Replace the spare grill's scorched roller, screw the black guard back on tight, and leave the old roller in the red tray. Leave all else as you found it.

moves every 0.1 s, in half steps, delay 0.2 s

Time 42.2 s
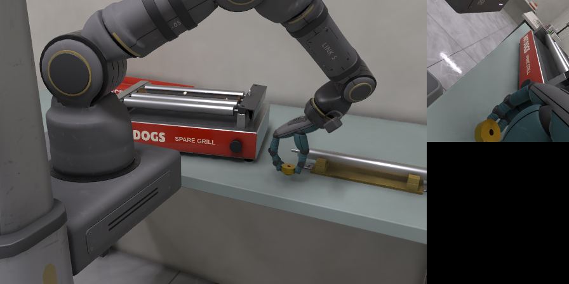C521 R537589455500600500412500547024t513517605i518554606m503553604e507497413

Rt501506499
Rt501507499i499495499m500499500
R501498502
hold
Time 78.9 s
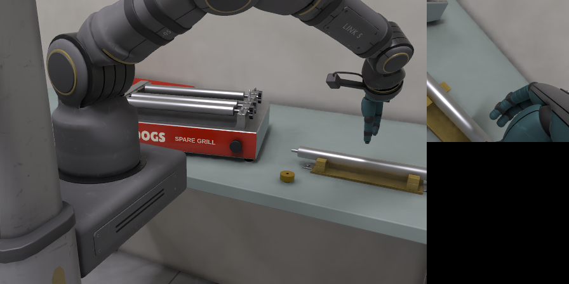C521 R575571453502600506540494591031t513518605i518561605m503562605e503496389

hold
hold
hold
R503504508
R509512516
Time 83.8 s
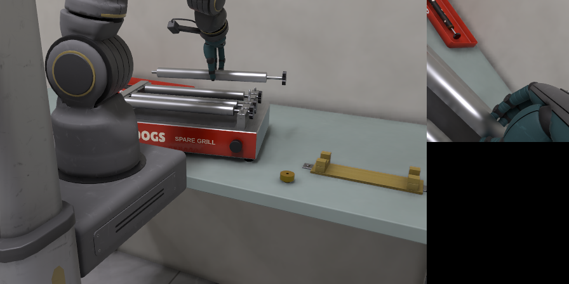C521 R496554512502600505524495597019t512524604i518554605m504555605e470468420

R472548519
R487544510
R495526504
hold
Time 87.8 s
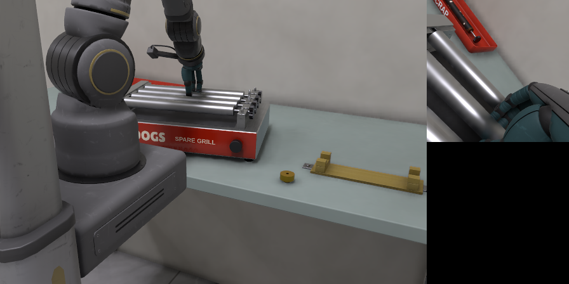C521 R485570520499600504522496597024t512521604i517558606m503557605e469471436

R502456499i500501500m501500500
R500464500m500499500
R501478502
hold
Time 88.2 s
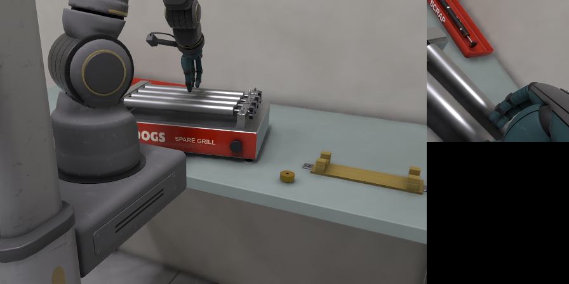C521 R484563520500600504522496597027t512520605i517559606m504560605e468469432

hold
hold
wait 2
R490498503499496498500t501495500i500505500m500505500
R475498506498488497500t501489500i500510500m500511500
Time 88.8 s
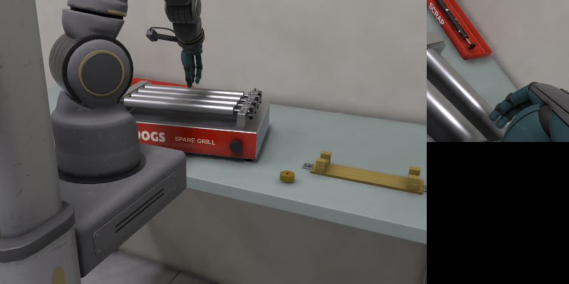C521 R484561520499600504522497597027t512519605i517559606m504559605e467469430

R451496515495476496500
R431496522492466496500t500493500
R416496526491460494500
R411496528491458494500
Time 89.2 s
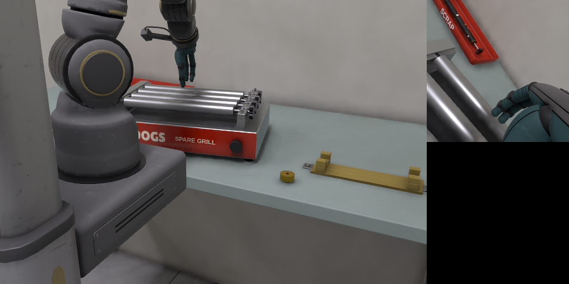C521 R479560521501600502513498599045t513510605i517568606m504569605e467469431

R408496527491456494500
R408496527491456494500
R408496527491456494500
R408496527491456494500
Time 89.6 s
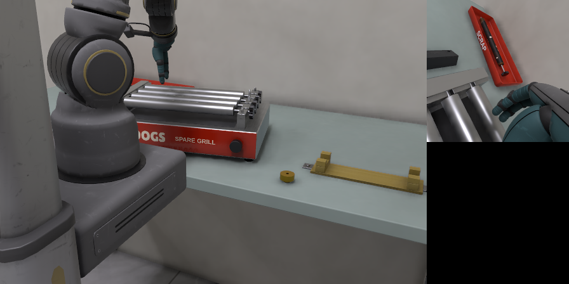C521 R463560526505600497488504599048t513509605i517569606m504570605e468470434

R408494527491456494500e515524546
R408494527491456494500
R409496526491456494500
R409496526491456494500
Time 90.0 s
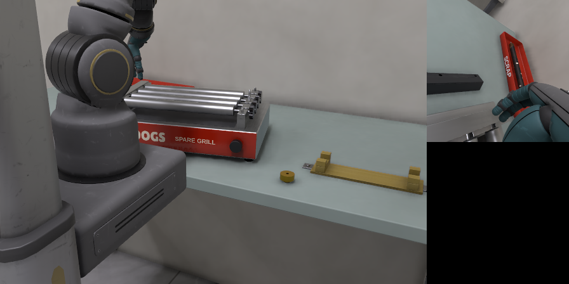C521 R447559530510599493462511592048t513509605i517569606m504570605e470473441

R409496526491458494500
R414498525491458494500
R420508523491456494500
R430518520491456494500
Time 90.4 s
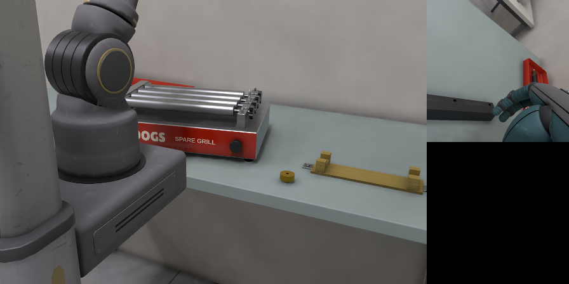C521 R431558535516598490440518578048t513509605i517569606m504570605e470479451

R445534514491456494500
R458546511491458494500
R475564506494456495500
R485576504494456495500
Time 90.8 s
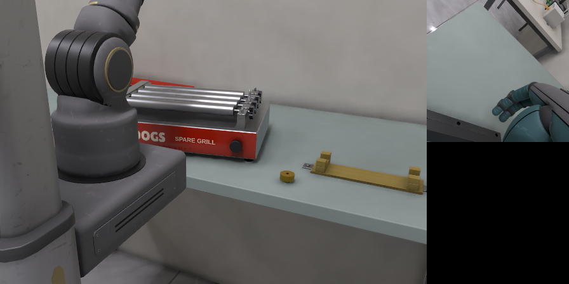C521 R419562538523597490423524558048t513509605i517569606m504570605e467488462

R496584501491456494500
R499582498491460494500
R500568500492468496500
R502550499495476496500
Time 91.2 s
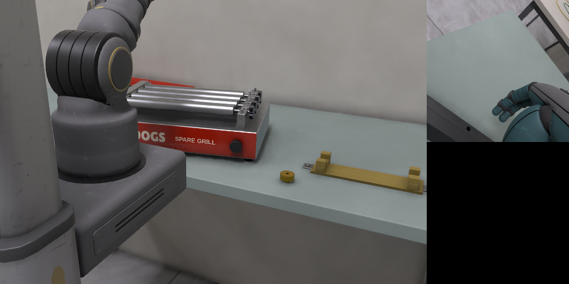C521 R417575539529595491411530535048t513509605i517569606m504570605e466498470

R502528499
hold
hold
hold
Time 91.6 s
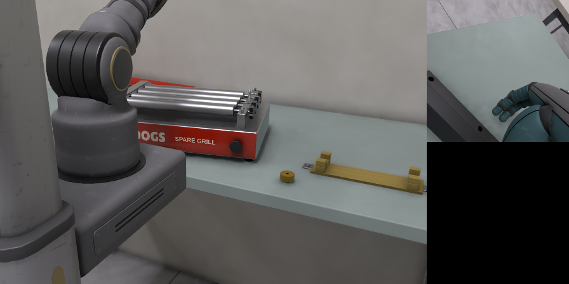C521 R417584539532594492408533521048t513509605i517569606m504570605e464506475

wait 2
R503504498
R506512498
R509524496
R509532496501498502500
R511530494
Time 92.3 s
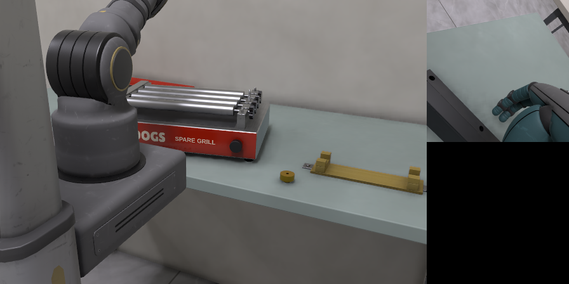C521 R417585538532594493408533522048t513509605i517569606m504570605e464507475

R509524496
R508514497
R504510499t500504500i500498500m500497500
R504506499t500506500i500492500m500492500
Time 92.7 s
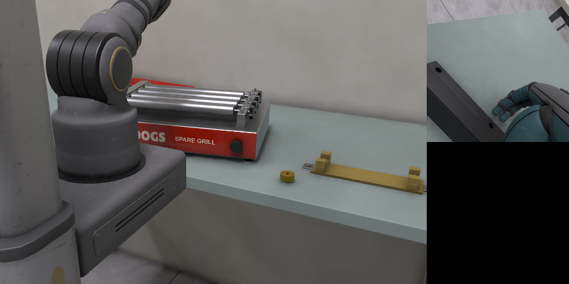C521 R418590538531595493408532521048t513509605i517569606m504570605e465509475

R503504500i500490500m500490500
R502502499t500505500i500495500m500495500
Rt500504500m500499500
Rt500506499i500494499m500498499
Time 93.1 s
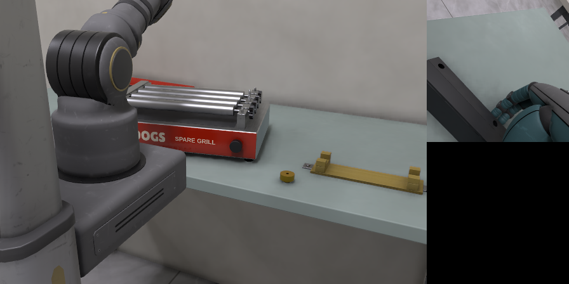C521 R419592538531595493408532521038t513513605i517563606m504564605e466509476

Rt502521495i500484496m500492498
Rt503534488i499475492m500487496
R502496499t503534487i499476491
R502486499t503532489i499477492m500488496
R503472500t503528491i500479493m500489497
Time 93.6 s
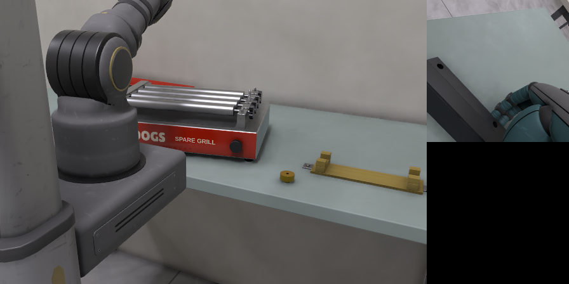C521 R419592538531595493408532521031t513517604i517560605m503561605e466509476

R502448499t502523494i501482495m501491498
R502426499t502518496i501486497m501493499
R500398497t501513497i501489498m501495499e506460481
R502378499t500510498i500492498m500496499
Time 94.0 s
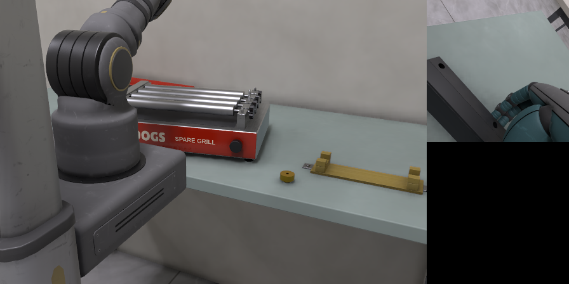C521 R419587538531595493408532521031t513516605i517560605m503560605e466507475

R506366498t500507499i499494499m500497499
R511370494t500506499i499495499
R530388490501500504500t501508499i499494499
R554412482502500509500t501512498i500492498m500496499
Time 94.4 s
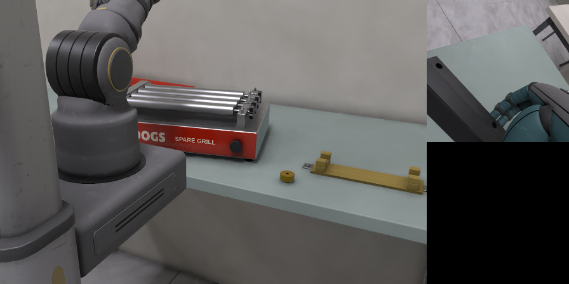C521 R419566538531595494408532521033t512514605i518560606m504560606e466500471

R587444472502500513500t501515498i500490498
R611472464504500515500t501516497m500495499
R628490461503500518500e593482434
R633496460504500519500t501514497e592492433
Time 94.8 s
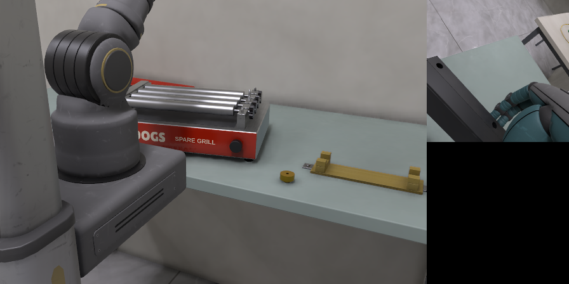C521 R429552534526596495406527521032t513515605i518559606m504560606e472492464

R634498459504500519500t501512498i499491498e587502432
R633500457504500519500t501511498i499492498m500496498
R633500457503500518500t501510498
R631498458504500519500i500493498
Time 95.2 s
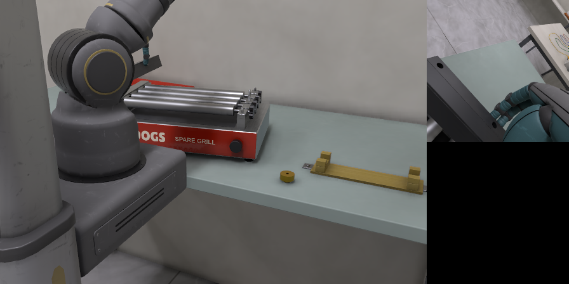C521 R452552528515599498404515522032t513515605i518560606m504560606e488489452

R633498460504500519500t501513498i500492498
R631498458503500520500t501517497i500490498m500496499
R634500459503498518500t501520496i500488497m500495499
R631500458503498518500m500494499
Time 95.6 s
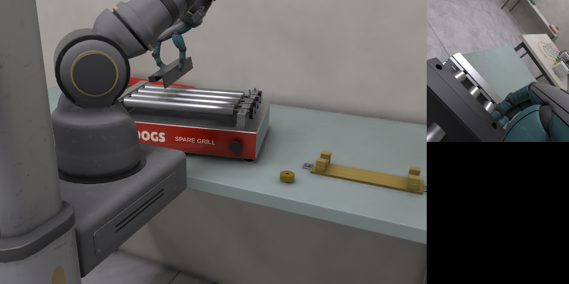C521 R474552521503600501403503522032t513514605i518559605m504560605e499492441

R631500458503498518500t501518496
R631498458504500519500t501517496i499489497m500494498
R631500458504500519500t501515497m500495499
R625500460503500518500t501514498i499491498
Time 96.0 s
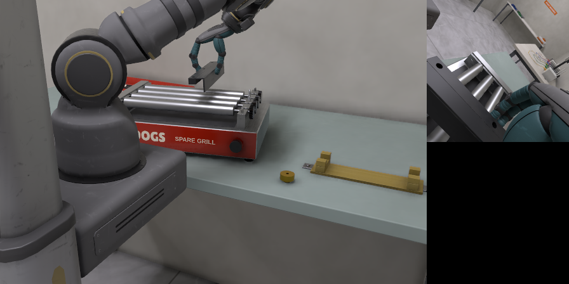C521 R497552514492600503403491521032t513515605i518559606m504560605e507499435

R607502466502500516500m500496499
R584506474501500512500t501514497
R551514484t501513497i500492498
R527520492t501512498m500497499
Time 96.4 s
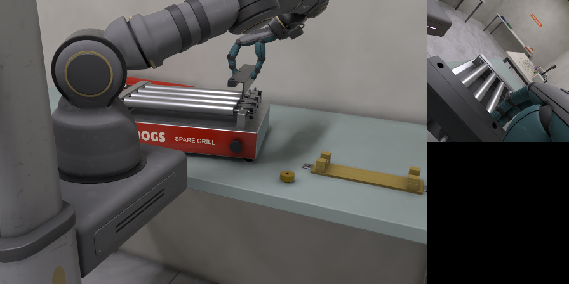C521 R518552507481598506404480521032t513515605i517559605m504560606e511508435

R509516498500500500500i500493499
Rt502515497i500491498m500496498
Rt502516497
hold
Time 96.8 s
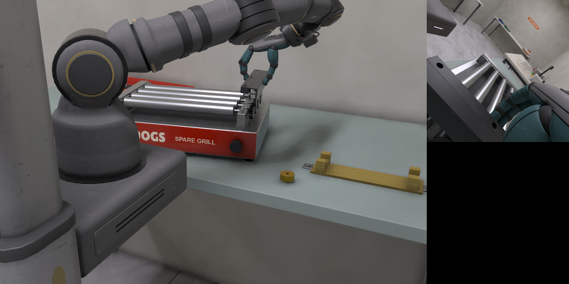C521 R523555506479598506405478521033t513514605i518559606m504560605e512513437

Rt501516497m500496499
R498500501t501517496i499490497
R496508501498500497500
R494516502496498495500m500495499
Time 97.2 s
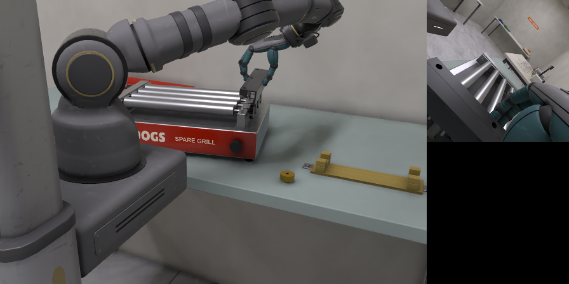C521 R523555506479598506405478521032t513515605i518559606m504560605e512513437

R494522502i500489498
R496526501t501518496i500488497
R497530500
R500534500t501517496
